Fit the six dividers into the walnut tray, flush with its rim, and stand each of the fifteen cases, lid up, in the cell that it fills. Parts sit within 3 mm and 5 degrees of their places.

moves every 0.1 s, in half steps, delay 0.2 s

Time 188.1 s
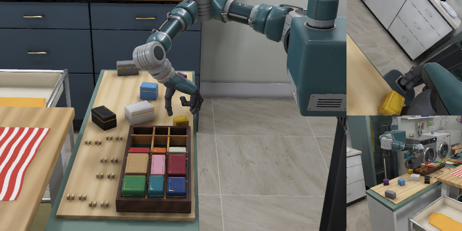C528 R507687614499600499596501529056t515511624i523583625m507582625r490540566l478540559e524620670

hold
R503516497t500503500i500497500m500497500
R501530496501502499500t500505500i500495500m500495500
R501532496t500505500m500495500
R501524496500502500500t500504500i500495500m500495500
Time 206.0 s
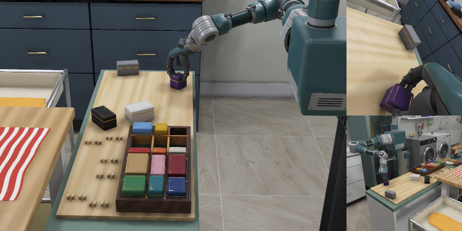C528 R506694695500600501427500568037t515521624i524573625m506573625r490540563l479539557e602632706

R501448496r500500497l500500498
R500414486500492500500
R500394469500480500500r500501497l500500498
R500418432500456500500
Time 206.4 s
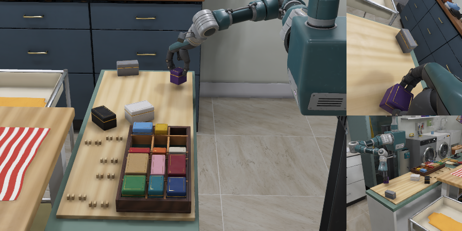C528 R506686695500600500426500568037t515520624i523572625m506572625r490540560l479540554e603632706

R501458394500432500500
R501484377500420500500r499501499l500501499
R501496374500416500500
R499500373499416499500
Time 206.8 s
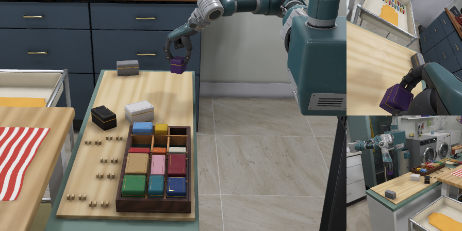C528 R506672679500600501407500536037t515520624i523572625m506572625r490541557l479540552e603632706

R501500371497416500500r500501499l500501499
R499500373497418500500
R501500374497418500500
R501502374497416500500e415464492
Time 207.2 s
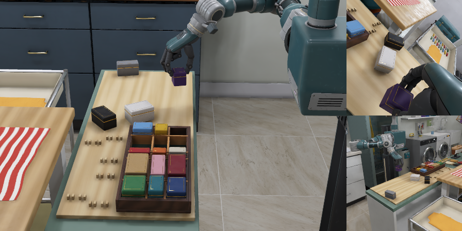C528 R505672653500600501403501476037t515520624i523572625m506572625r490542556l478542551e596628707

R501502374497416500500e401454484
R501500374499418501500e390452472
R499500376499418501500e378460458
R499502376499418499500e372468447
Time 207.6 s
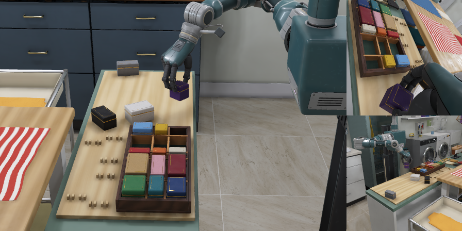C528 R505672626500600501435501424037t515520624i523572625m506572625r490542556l478542551e578620705

R499508378499422499500e371478432
R501528408499442501500
R502544446499466501500
R504534482497486500500
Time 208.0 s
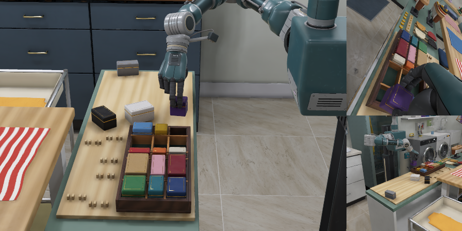C528 R504674599500600501491501400037t515520624i523572625m506572625r490542556l478542551e546612691

R503512494
R501500499500500500500
hold
hold
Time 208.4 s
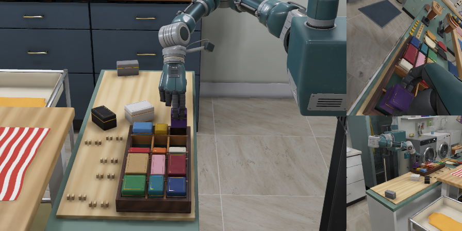C528 R504679597500600500497500400037t515520624i523572625m506572625r490542556l478542551e543615689

R500512497501500501500
R500524497503500503500
R500526497
R503518497
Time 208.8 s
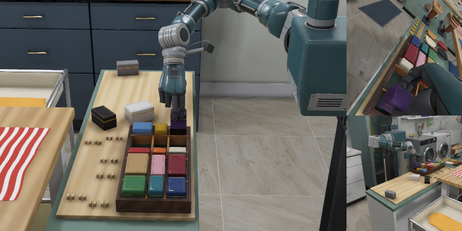C528 R504680597499600501498501400037t515520624i523572625m506572625r490542556l478542551e542615689

R503516497
R503518497
R501524499e499506501
R501528499e499506501
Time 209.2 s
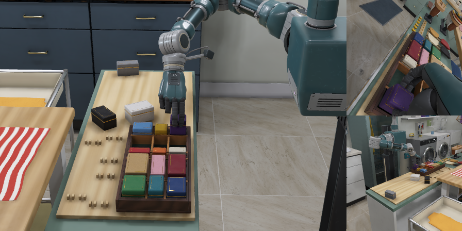C528 R504685596499600501497501400037t515520624i523572625m506572625r490542556l478542551e541617688

R501526499e499508501
R503520497e499510501
R503512497e499504499
R501508499
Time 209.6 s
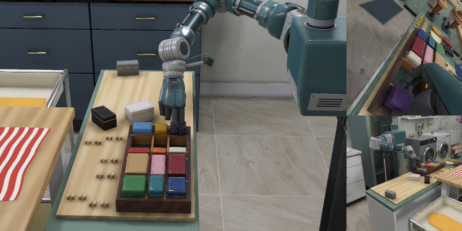C528 R504690597499600501497501400037t515520624i523572625m506572625r490542556l478542551e540618688

hold
R501500499
hold
hold
R501502499t500507499i500496499m500496499
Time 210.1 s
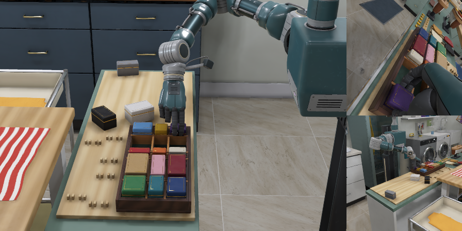C528 R504692597499600501497501400037t515520624i524572625m506572625r490542556l478542551e540619687

Rt500501500i500500501m500499500
Rt500499500i500501500m500501500
Rt500499500i500502500m500502500
R501496499t500499500i500503500m500503500
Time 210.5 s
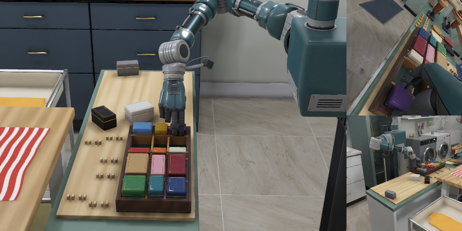C528 R504692597499600501497501400040t515518624i524573625m506573625r490542556l478542551e540619687

R500482500t500498500i500503500m500503500
R489452503500506500500t500492500i500509500m500508500r500500503l500499503
R472430512500514500500t500491500i500509500m500509500r500499504
R434444530500530500500m500507500r500498507l501498506e513476507
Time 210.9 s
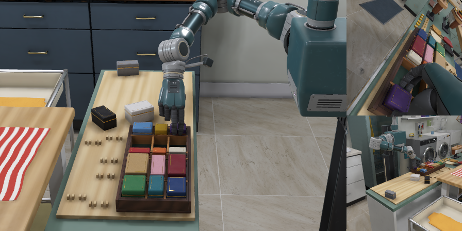C528 R503689597499600501497501400045t515517624i524576625m506576625r490542556l478542551e540618688

R398472546500546500500l500499503
R379492555500554500500i500501500r500500504l500500503
R377500556500554500500r500500502l500500502e487498490
R377500556501554501500r500500502e479494482
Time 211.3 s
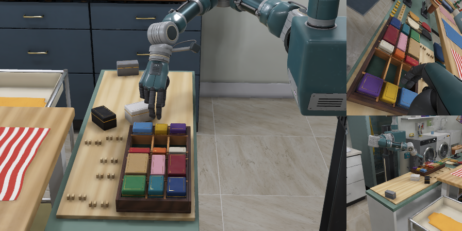C528 R487680605500600501472501404061t515509624i524585625m506585625r490540563l478540556e543614689

R380500556501554501500r500500502e473494476
R380500556500554503500l501500501e472492472
R386508553500550503500
R418528537501536501500
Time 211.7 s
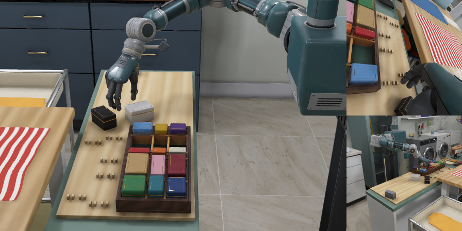C528 R461680617501600500437501423061t515508624i524585625m506585625r490540566l478540558e539613685

R456548519501520501500l500499501
R486538506
R500514500501504501500
hold
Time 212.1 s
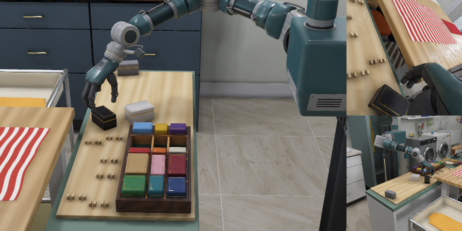C528 R446686624501600500421501439061t515508624i524585625m506585625r490540566l479539560e532615680

R503498497501500501500
R503502497t500503500i500497500m500497500
R503516497t500505500i500495500m500495500
R503530497499502501500t500505500i500495500m500495500
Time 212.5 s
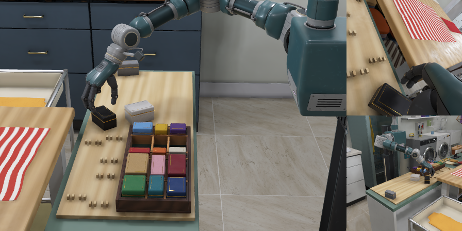C528 R446687624500600500420500440061t515508624i524585625m506585625r490540566l479539560e532615679

R501532499499504501500t500505500i500495500m500495500
R501524499t500504500i500495500m500495500e494504494
R503512497t500504500i500495500m500495500e496502496
Rt500504500i500495500m500495500
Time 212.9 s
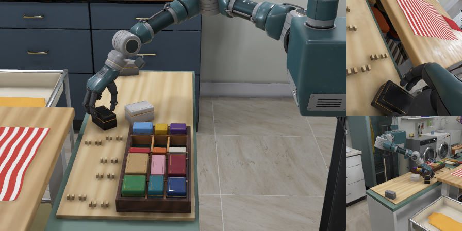C528 R446693624500600500419499441049t515514624i524578625m506578625r490540566l479539560e531618679

Rt500499500i500495500m500499500
Rt500505500i500499500m500499500r500500499l500500499
Rt501511499i499497500m500496499r500500497l501500498
Rt501516497i499495499m500494498l501500497
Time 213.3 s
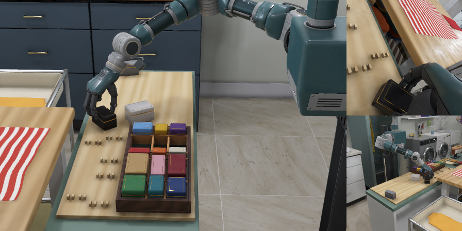C528 R446694624499600500419499441045t515514625i524574626m506575625r490540566l479539560e531617679

Rr500500497
Rt501515497i499491498m500491498r500500497l501500497
R500494497t501515498r500500497
R501476499r500500497l500501498
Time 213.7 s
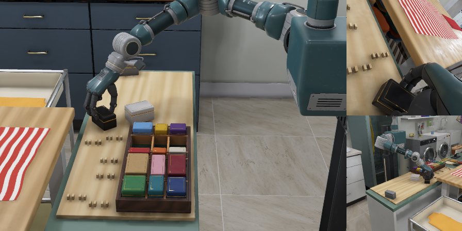C528 R446694624499600500419499441042t515517624i523575625m506575625r490540563l479539557e531617679

R503452497r500500497l500500498
R508418491500494500500
R517398486500482500500i500493499m500493498r500501497l500501498e514468508
R538416470500458500500
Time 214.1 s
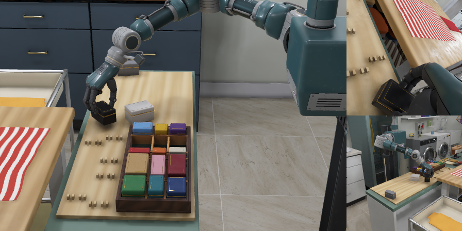C528 R446687624499600500420499441042t515517624i523574625m506574625r490540559l479539554e532616679

R555452456501434499500
R565482449501422499500
R566494447500420500500r499501499l500501499e486528492
R568500449500420500500e482520485
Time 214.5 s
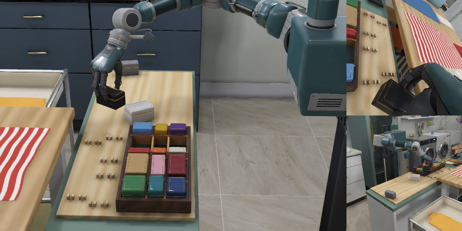C528 R454672618499600500446500416042t515517624i524574625m507574625r490541557l479540552e534613681

R568500446500422500500e477516478
R568502446500422497500r500502499e473516470
R568502446500420497500e464518462
R566500447501420499500e467510459
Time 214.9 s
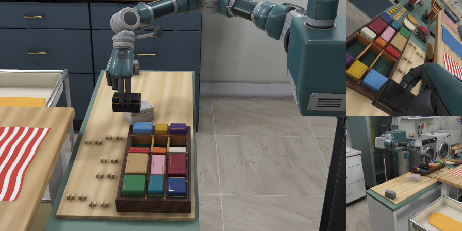C528 R468672607498600500500500400042t515517624i524574625m507574625r490542556l478541551e531617679

R568502449500420500500e466506455
R568502449501422499500e466504449
R566498450501422499500e464504445
R566500450501422499500e464502439
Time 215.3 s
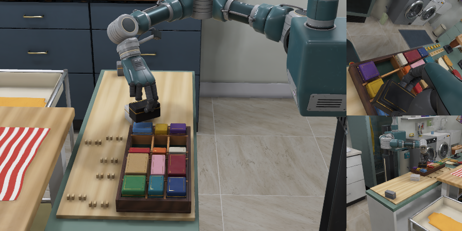C528 R482672596499600499556500417042t515517624i524574625m507574625r490543556l478541551e525619671

R566500450500422500500e467504439
R568502449500422500500e470500437
R565506451501424499500e471502432
R548524463501444499500e477514444
